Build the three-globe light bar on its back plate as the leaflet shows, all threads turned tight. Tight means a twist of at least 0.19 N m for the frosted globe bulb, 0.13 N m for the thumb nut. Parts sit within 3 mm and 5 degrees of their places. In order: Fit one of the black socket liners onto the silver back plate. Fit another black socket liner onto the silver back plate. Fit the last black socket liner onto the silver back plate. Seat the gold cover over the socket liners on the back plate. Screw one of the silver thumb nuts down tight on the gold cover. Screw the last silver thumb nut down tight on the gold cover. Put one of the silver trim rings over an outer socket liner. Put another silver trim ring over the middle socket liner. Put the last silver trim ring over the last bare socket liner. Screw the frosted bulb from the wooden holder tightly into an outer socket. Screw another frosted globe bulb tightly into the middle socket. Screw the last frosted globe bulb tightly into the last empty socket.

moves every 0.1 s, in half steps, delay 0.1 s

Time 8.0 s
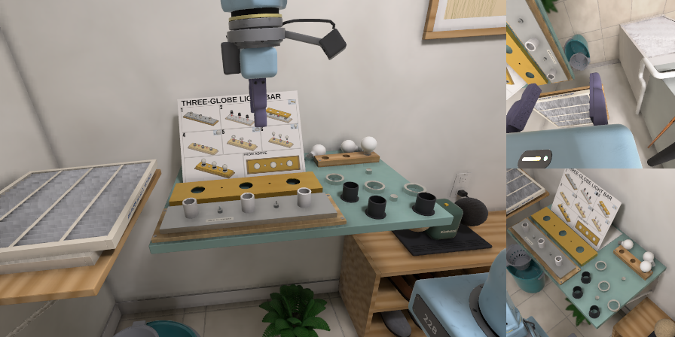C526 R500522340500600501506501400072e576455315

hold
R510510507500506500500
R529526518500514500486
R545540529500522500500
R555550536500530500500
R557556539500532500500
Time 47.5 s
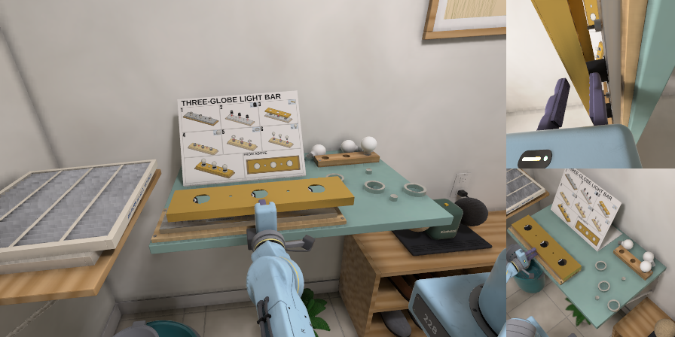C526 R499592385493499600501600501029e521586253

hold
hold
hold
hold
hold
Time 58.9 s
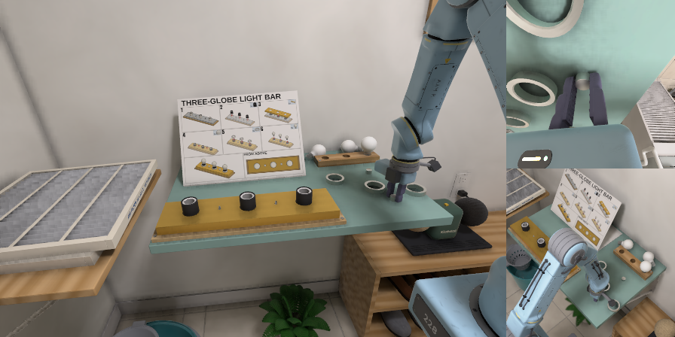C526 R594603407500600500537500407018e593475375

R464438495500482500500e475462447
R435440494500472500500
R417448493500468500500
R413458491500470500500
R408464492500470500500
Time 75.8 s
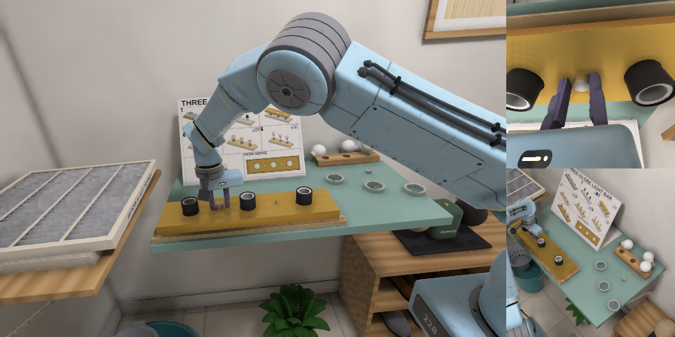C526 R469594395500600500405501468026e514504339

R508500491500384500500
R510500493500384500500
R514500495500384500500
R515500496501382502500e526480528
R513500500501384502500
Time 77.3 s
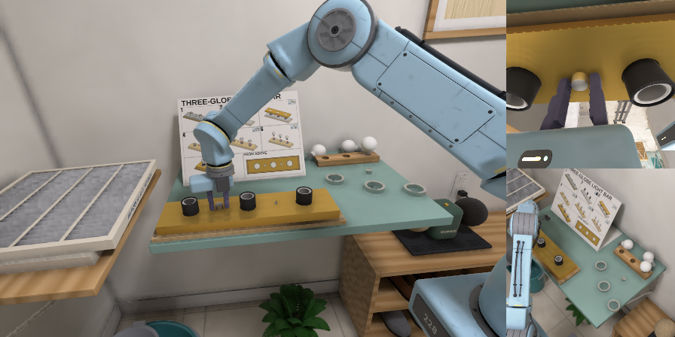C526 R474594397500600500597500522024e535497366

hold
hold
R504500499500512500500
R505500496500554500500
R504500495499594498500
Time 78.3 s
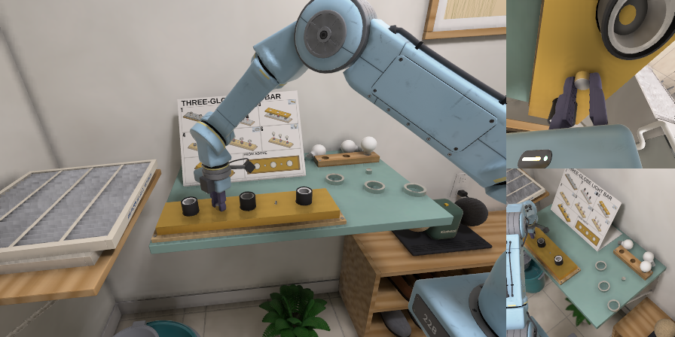C526 R473594394499600500563501422018e529495357

R498500497499622498500
R496500498499622498500
R497500500499622498500
R497500502499622498500
R497500502499620498500
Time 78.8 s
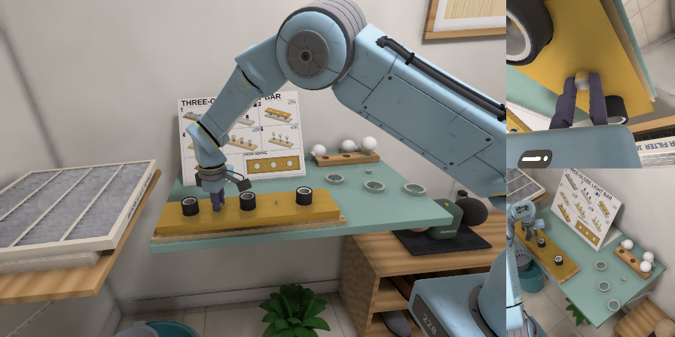C526 R470594395499600501447500415018e520499345

R498500504498622497500
R499500506498620497500e469528466
R502500506499620498500
R502500506499620498500
R504500505499620498500
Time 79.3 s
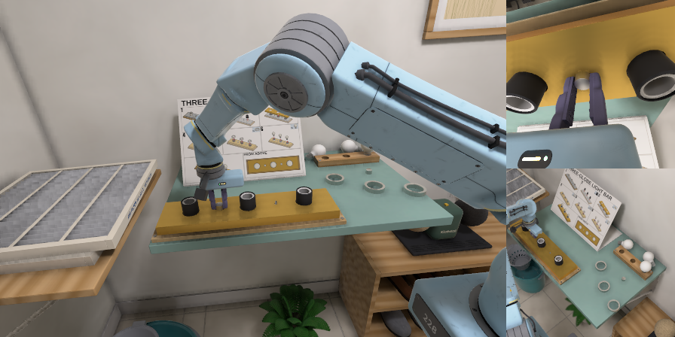C526 R469594397500600500400500501018e514505338

R505500506499620498500
R506500505499620498500
R508500504500620500500e477534470
R507500502500618500500e477538470
R508500501500618500500
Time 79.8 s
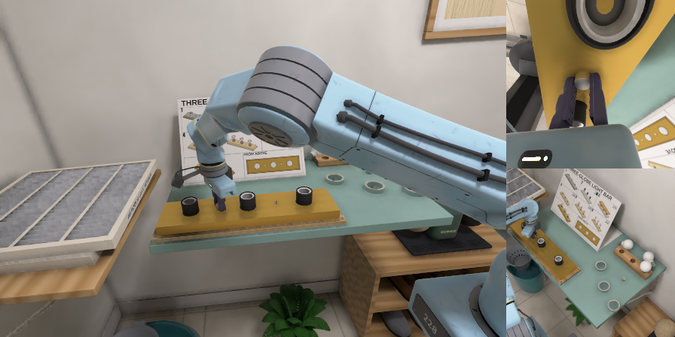C526 R471594398501600500458500591018e508513331

R509500498500618500500
R509500498498618501500
R508500497498616501500
R506500495500618500500e482544473
R505500494500616500500e482548473
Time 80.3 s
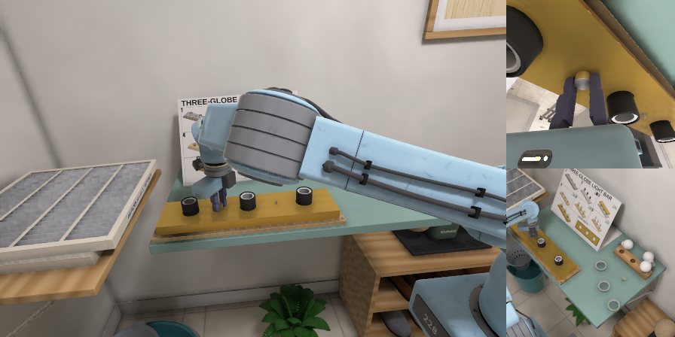C526 R474594398500600499573501569018e502525322

R504500492500610500500e485546476
R502500496500574500500
R502500499500528500500
R501500502500504500500
hold
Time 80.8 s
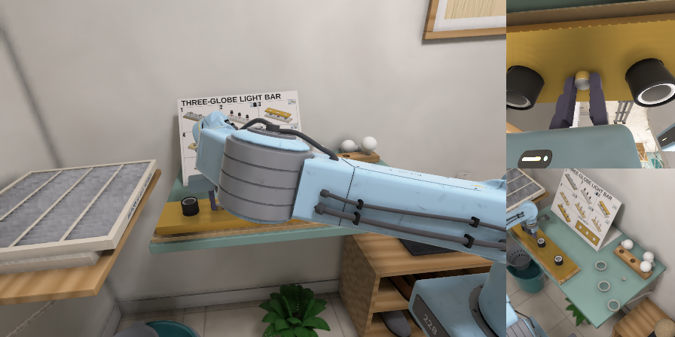C526 R474594396499600500598501521018e500531319

R501500502500500500510
R501500502500500500508
hold
hold
R500500500500496500500
R501500504500462500500
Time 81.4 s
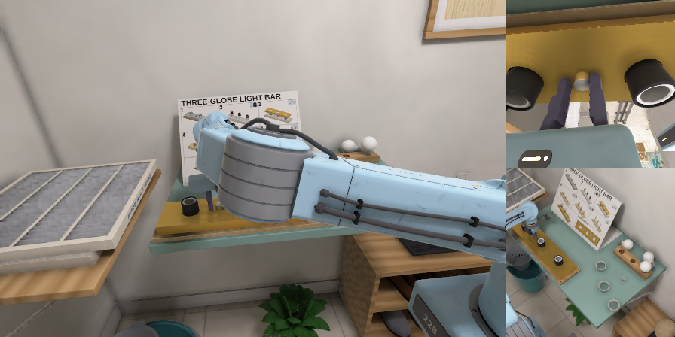C526 R474594397499600500598501521026e500531319

R500500510500418500500
R498500511500392500500
R493500508500384500500
R489498506501382502500
R488498504501382502500e514468525
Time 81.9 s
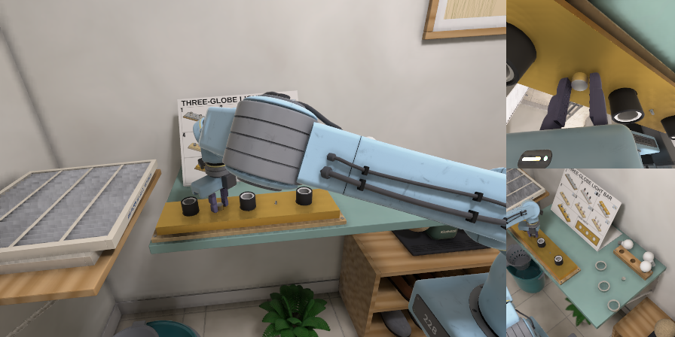C526 R474594399500600499557501582026e503523325

R487500502500382500500
R487502500502384499500
R489500496500384500500
R490498493500382500500
R491500492500382500500
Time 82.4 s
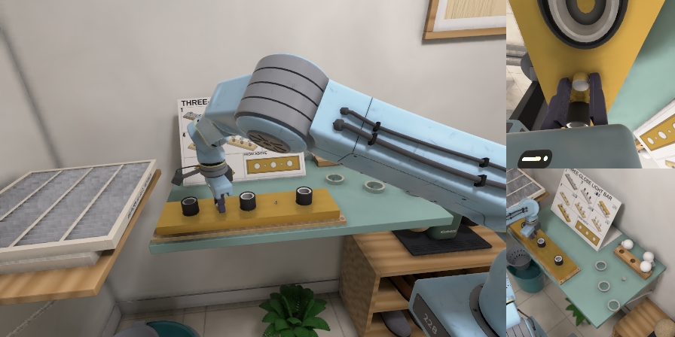C526 R470594399501600500441501581026e508512333

R494500489500384500500
R496500488500386500500
R499500486500382500500
R502500486500382500500
R504498489501384502500e522474519
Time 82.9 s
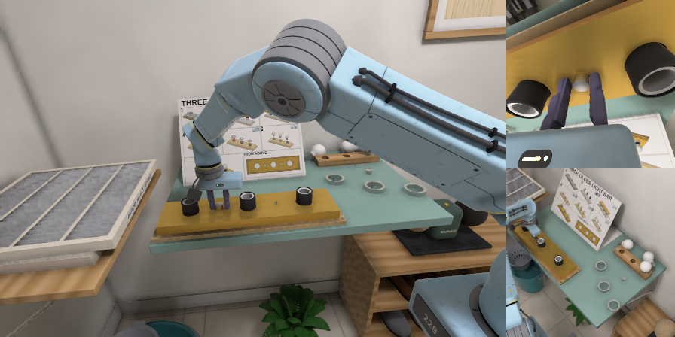C526 R469594396501600500400501493026e513505338

R507500490501384502500
R510500490500384500500
R511498494500384500500
R514500495500382500500
R513500498500384500500
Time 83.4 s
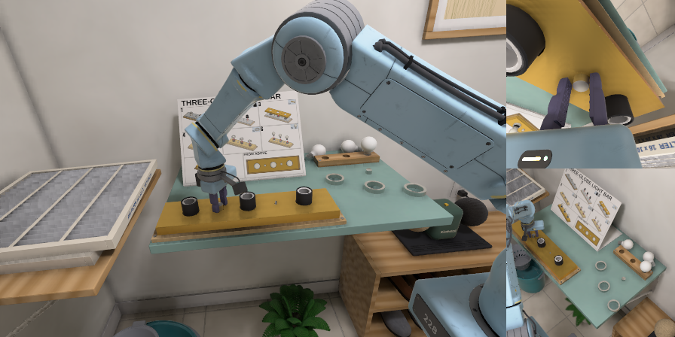C526 R471594393500600500474500403026e522497347

R514500502500384500500
R512500506501384502500
R510500507501382502500
R510500507500384500500
R507500510500386500500
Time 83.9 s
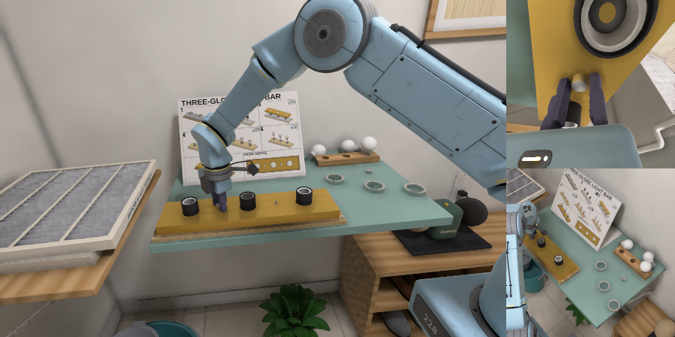C526 R474594394499600501568501426026e529495356

R504500512498388501500
R502502513498390501500
R500502510500414500500
R495500504500458500500
R494498499500490500474
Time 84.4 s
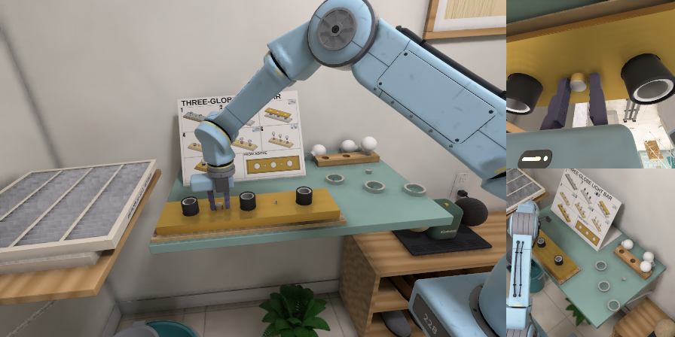C526 R475594397499600500599501517026e535496366

R497500500
hold
hold
hold
hold
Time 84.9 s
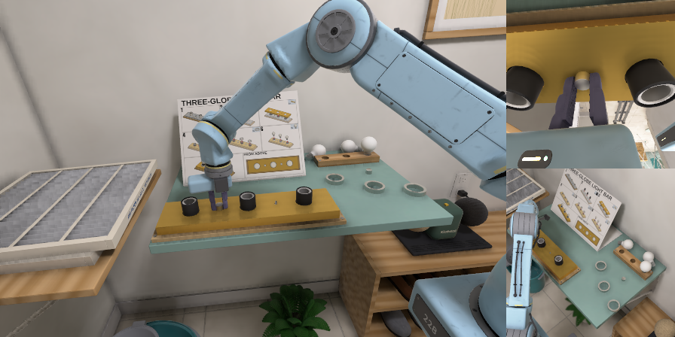C526 R474594397499600500598501522018e535497366

R504500499499526498500
R504500495499570498500e484492472
R504500492500602500500
R501500492502614499500
R501500492500616497500
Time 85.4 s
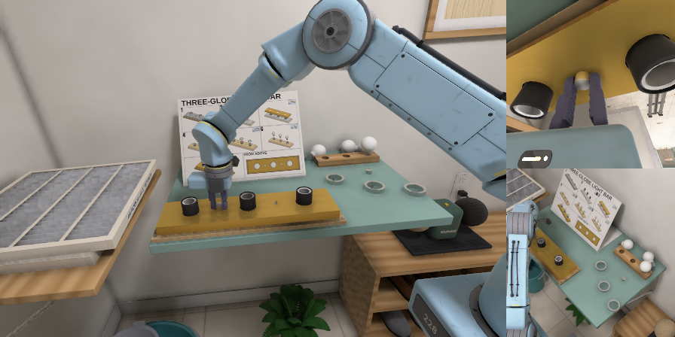C526 R474594395499600500595501467018e531495360

R500500493499618498500
R498500494499618498500
R496500495499616498500
R496500498499618498500
R496500498499620498500
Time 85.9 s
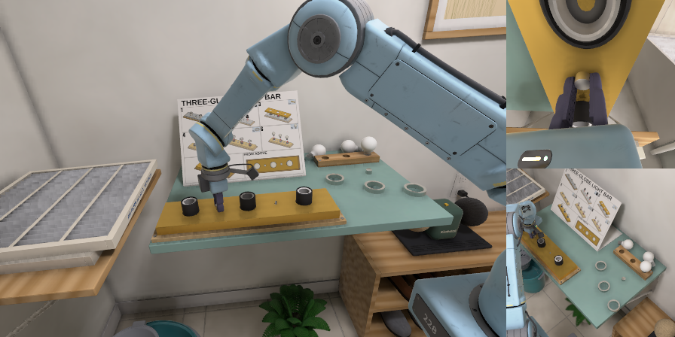C526 R472594394499600501526501403018e525496352

R496500501498618497500
R497500502498616497500
R497500502499618498500
R498500504499618498500e469526463
R499500506499616498500
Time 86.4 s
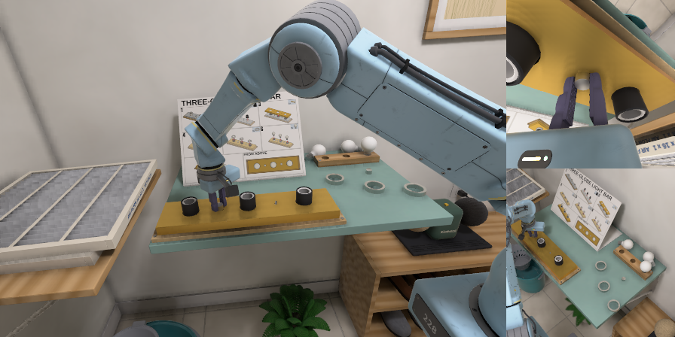C526 R470594395500600501419500441018e516502341

R500500507499618498500
R502500506499620498500
R503500508499616498500
R505500506499616498500
R506500505499616498500
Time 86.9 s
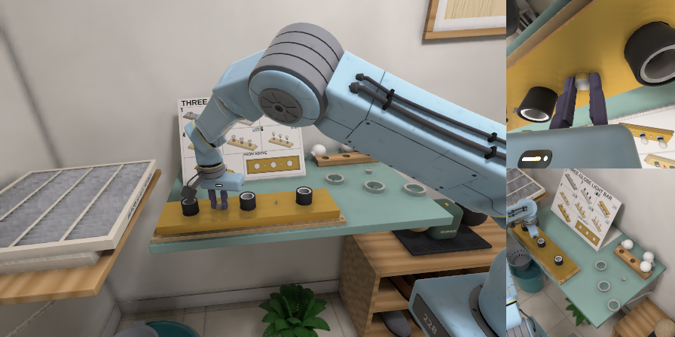C526 R470594397500600500407500535018e511508335

R506500505499616498500
R507500502500616500500
R508500501500614500500e478536471
R507500500500614500500
R509500498500616500500
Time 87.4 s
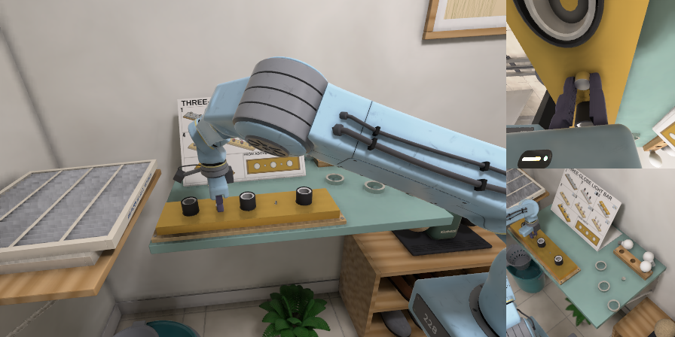C526 R472594399501600500500500600018e504519327

R508500497498614501500
R506500495498614501500
R505500494500614500500e484546472
R505500494500602500500e486542475
R504500495500574500500e489534486
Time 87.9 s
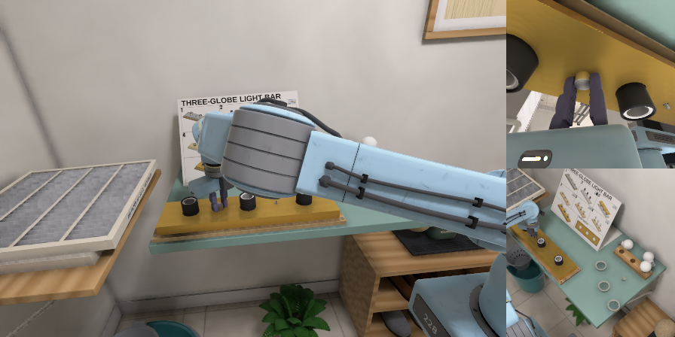C526 R474594397500600499583501555018e501527321

R502500496500554500500
R502500496500546500500
R500500497500538500500
R500500500500520500500
hold
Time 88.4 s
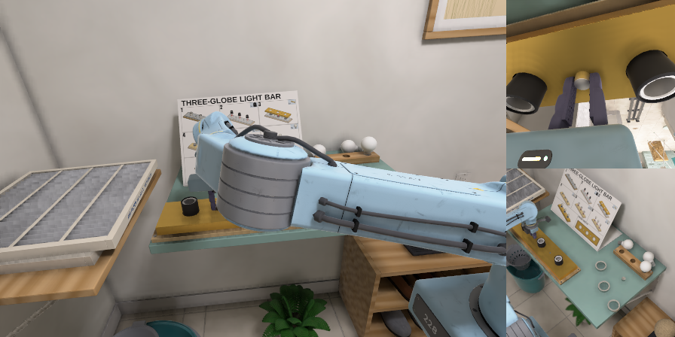C526 R474594396499600500600501505019e499534318

hold
R500500500500500500510
hold
R500500500
hold
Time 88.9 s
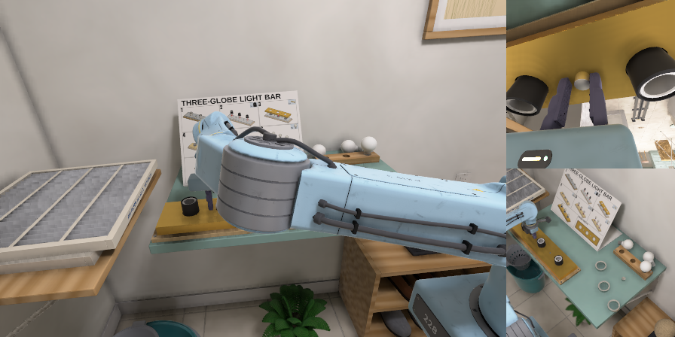C526 R474594396499600500600501503029e499534318

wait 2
R504498499
R508494501
R507470502500494500500
R508444507500484500503
R527434519500462500500
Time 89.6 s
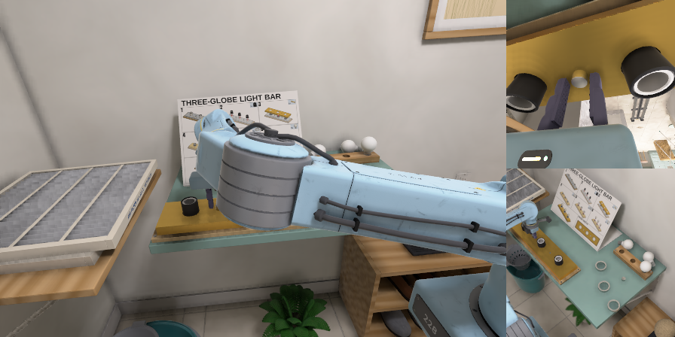C526 R475591396499600500600501505029e499531318

R548440534500440500500
R567460545500432500500
R576484548502432499500
R580500550502432499500
R580508550500430500500
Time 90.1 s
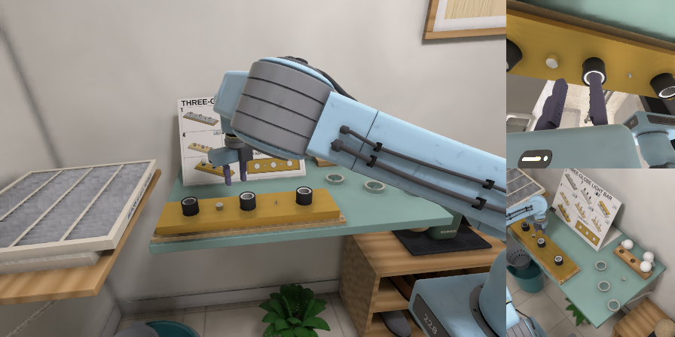C526 R492579407500600500580500560032e508511329

R580510550500432500500
R581512547500432500500
R578512544500430500500
R578510544502430499500
R580510542502430499500
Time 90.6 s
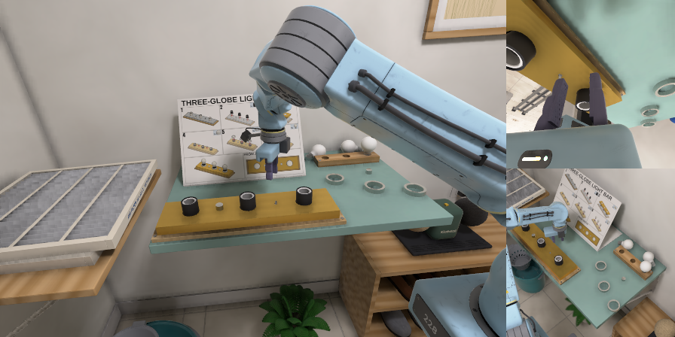C526 R514582419500600499526501596032e519500344

R580510540500432500500
R579510538500432500500
R579512538500432500500
R581512537500432500500
R582510536502432499500
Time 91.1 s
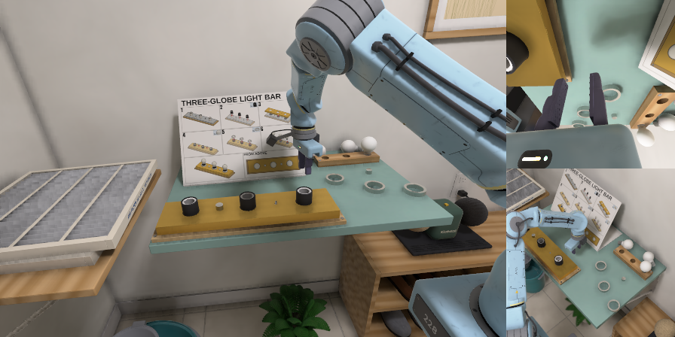C526 R534585429500600500468500595032e531494357

R584510534502432499500
R584510534500430500500
R585512533500430500500
R585510533500432500500e562494546
R588510534500432500500
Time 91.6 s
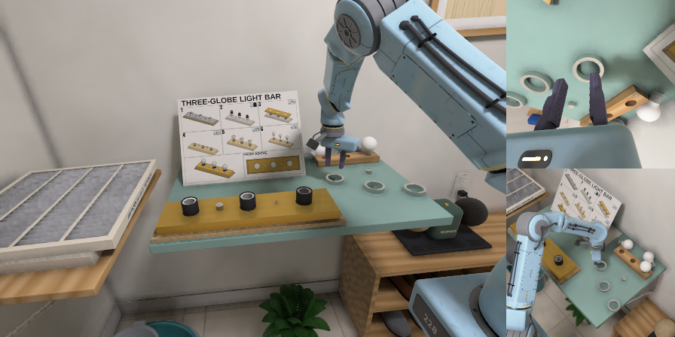C526 R557588438500600500416500555032e549489372

R591512534502432499500
R593512533502432499500
R587510532500432500500
R579508528500440500500
R564506522500454500500
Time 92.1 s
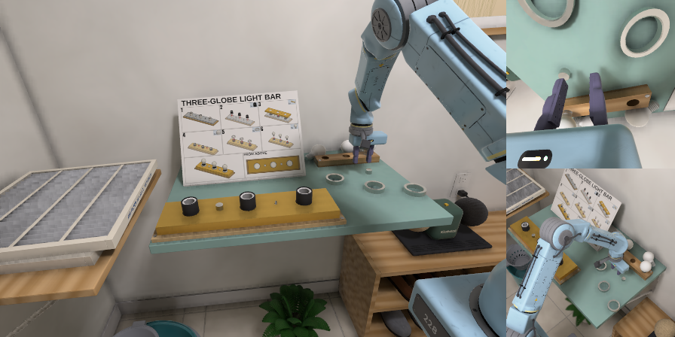C526 R582591447500600500400500493032e569489384

R534504512502474499500
hold
R500500500
hold
hold
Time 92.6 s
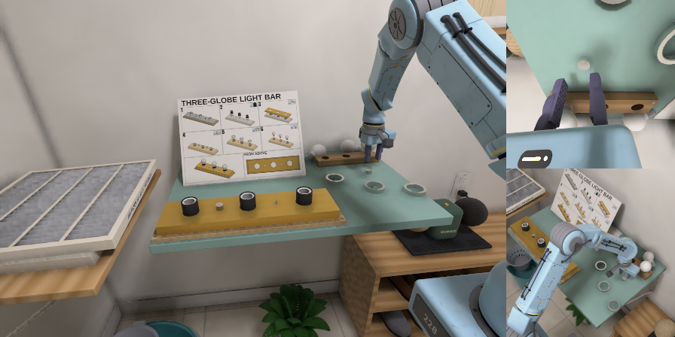C526 R591592450501600501404501471032e576490387

hold
R497518502498500501500
R494534505
R495544504500502503500
R497542502
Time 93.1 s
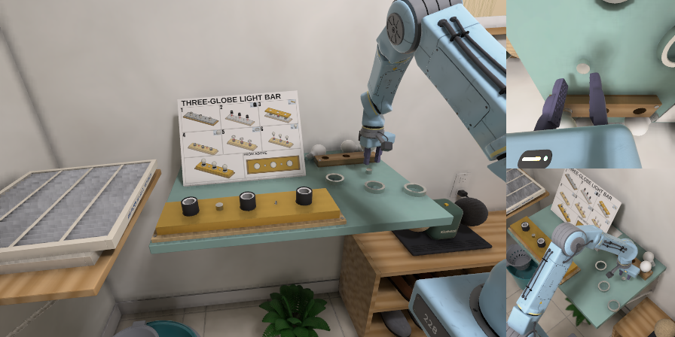C526 R590595451500600500404500471032e576492389

R501532502
R500520500500500500493
R503510500
R506504501
R504500502
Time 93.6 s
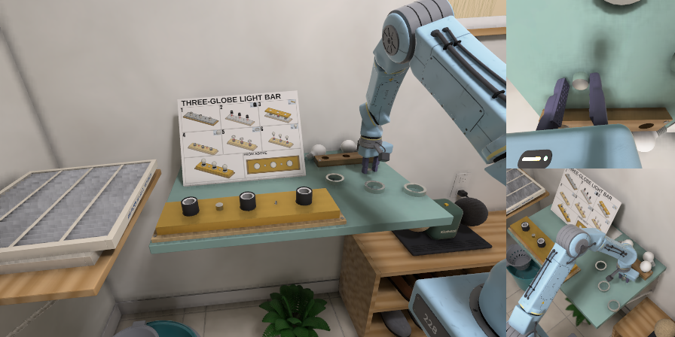C526 R590603451499600500404499472025e577496392

hold
hold
R500500500500500500475
hold
hold
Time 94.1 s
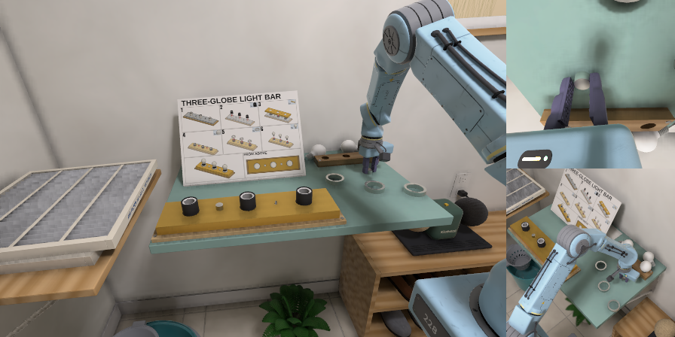C526 R591603451499600500404499472020e577496392

hold
hold
hold
R496472495500488500500
R490446490500474500500
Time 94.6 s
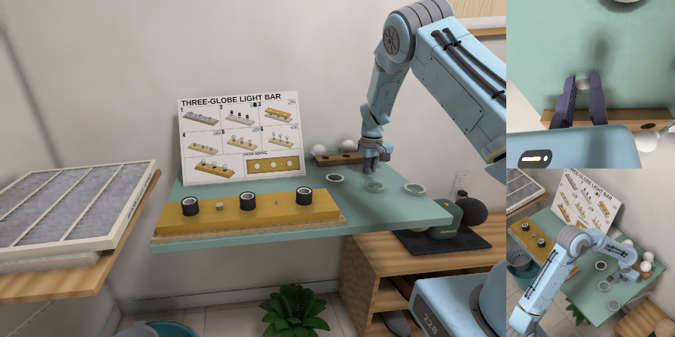C526 R591603451499600500404499471018e577496392

R472440476500454500500
R451450462500436500500
R439458453500428500500
R438468452500426500500
R437476453500428500500
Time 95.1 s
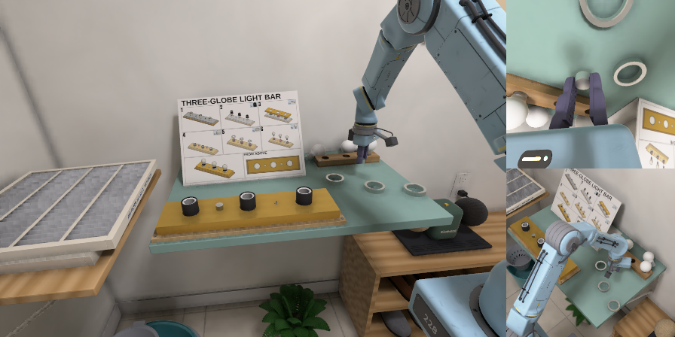C526 R579589442499600500433499426018e578484382

R434478450500428500500
R434480450500428500500
R435482454500428500500
R435484454500428500500
R435484454500428500500
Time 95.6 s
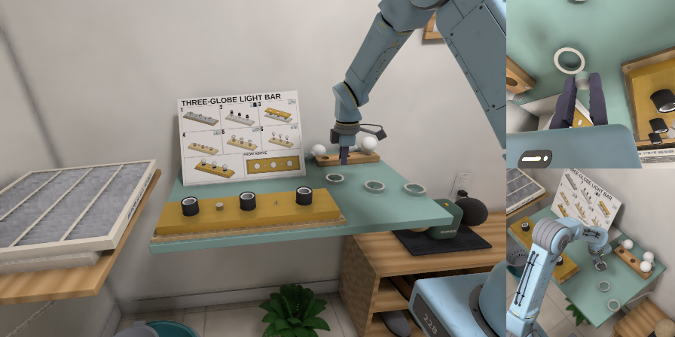C526 R561583429500600500497500400018e576476373

R433486455500428500500
R433488455498428501500
R433490455498428501500
R435490457500430500500
R433492458500430500500
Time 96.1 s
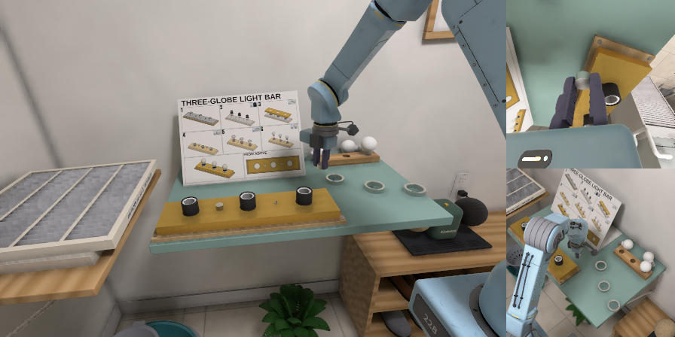C526 R540579416501600500567499426018e573472366

R431494459500428500500
R429498459500428500500
R429500459498428501500
R429504459498428501500
R433512461500430500500
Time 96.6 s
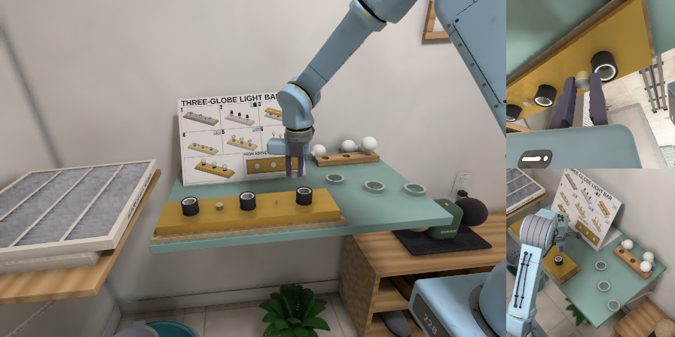C526 R523579406501600500598499480018e568473365

R443526468500438500500
R459536479498450501500
R479524489500470503500
hold
R502500499500500500500
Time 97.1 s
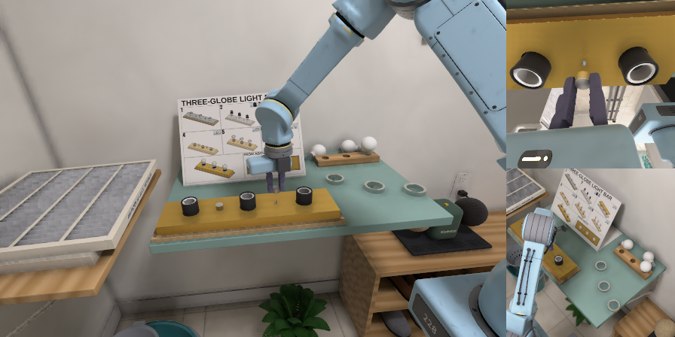C526 R511585399500600500597500525018e562478368

hold
hold
R500508500
R498518501
R498524501
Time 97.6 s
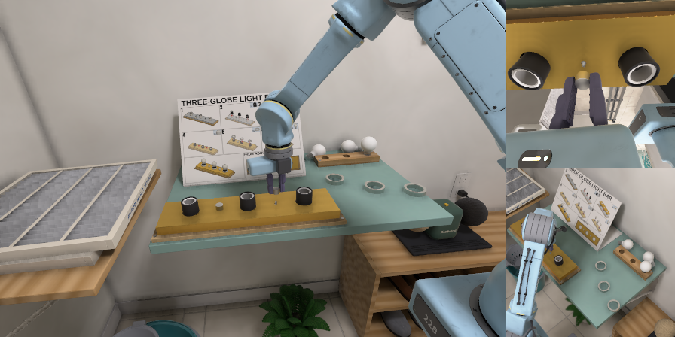C526 R511586399501600500597500524018e562478369

R500524500
R503520500
R501516502
R500512500
R499510498
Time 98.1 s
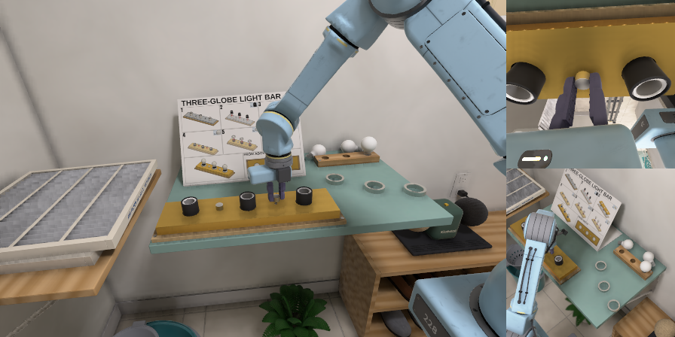C526 R511592399500600500597500524018e560482371

R500510500
hold
R501504502
hold
hold
R500504497500550500500
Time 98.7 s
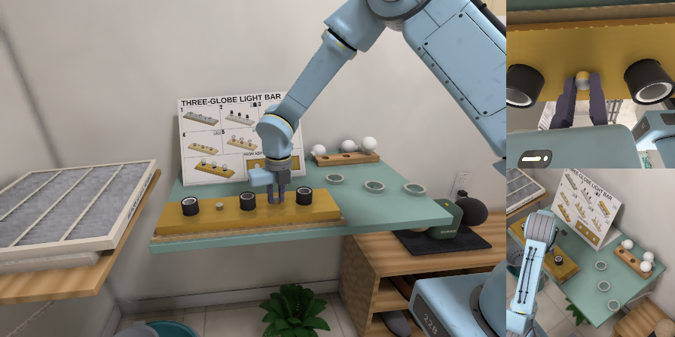C526 R511593399500600500597500524018e559482371

R500504493500600500500
R497504492500618500500
R495504494500620500500
R494504495502620499500
R492504496500618497500e459500459
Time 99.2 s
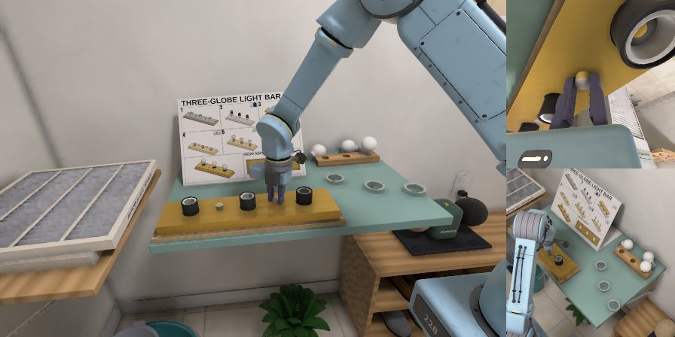C526 R511593397500600499577500437018e553480365

R492504499499618498500e460502460
R492504499500620500500
R491504502500620500500
R491502504500620500500
R492502506499620498500
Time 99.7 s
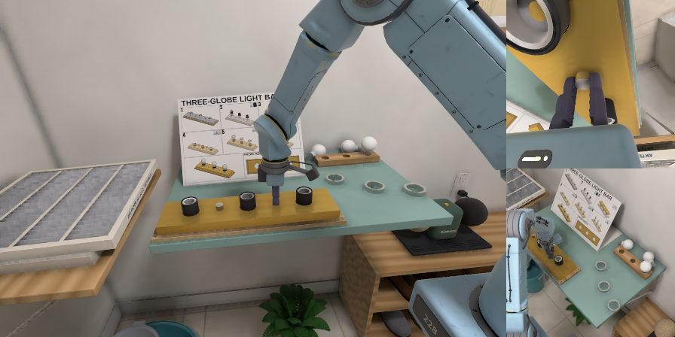C526 R508593396499600500477500403018e543480355

R493502508499620498500
R494502509500618500500
R496502511500620500500
R497502510500620500500
R500502510500620500500
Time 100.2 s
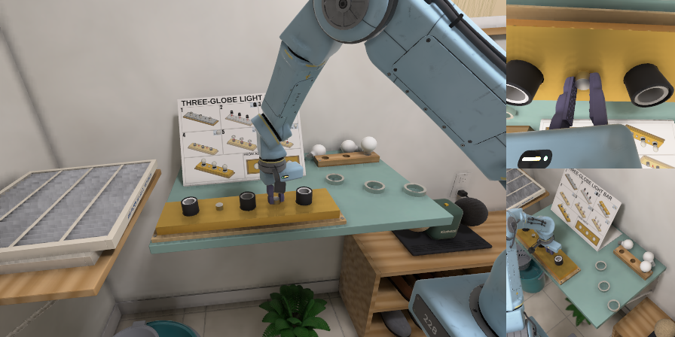C526 R507593398499600500402500479018e533484346

R500502510499620498500
R503502510499620498500
R504502509500618500500
R505502506500620500500e456538465
R506502505500618500500e456542465
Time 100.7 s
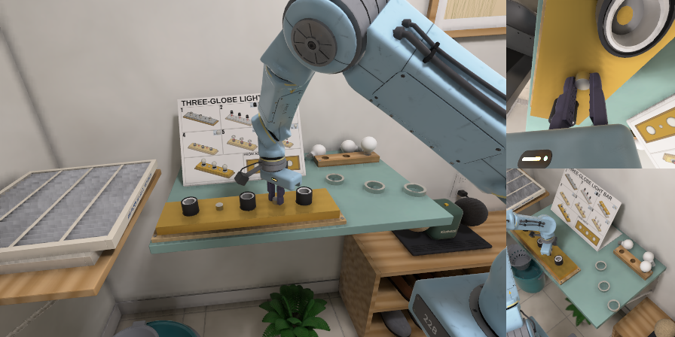C526 R508593400500600500439500579018e523491337

R507502502500618500500
R506502501500620500500
R506502498500618500500
R505502496500618500500
R504502495500620500500
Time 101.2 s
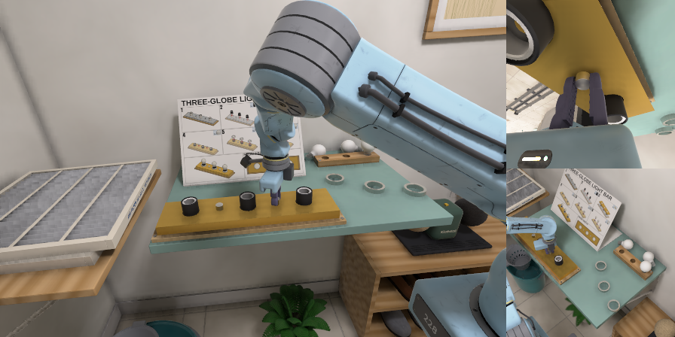C526 R511593400501600500554500584018e511505327

R502502493501620502500
R501502494501610502500
R498502497501570502500
hold
R496502501498504501500
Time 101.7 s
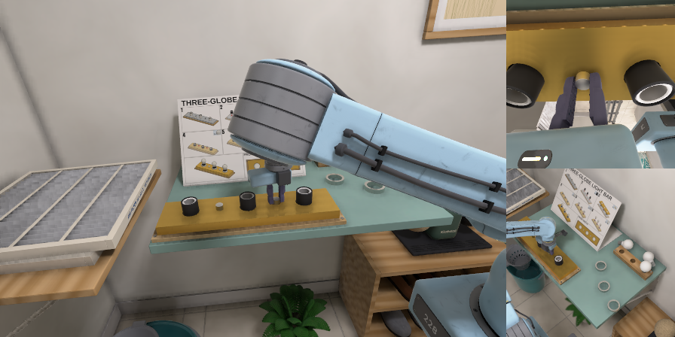C526 R512593399501600500597499524018e505515321

hold
hold
R500500500500500500500
hold
hold
hold
